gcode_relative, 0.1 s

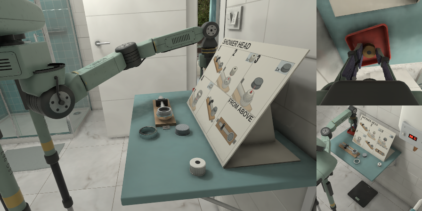R 844 198 46, 0 0 -100, -97 23 0, 35. Camera 483 -644 327, 13 92 -38, 98 -17 -6

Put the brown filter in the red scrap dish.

G91 G1 X0.0 Y0.0 Z-1.8 A0.0 B0.0 C0.0 S0.3
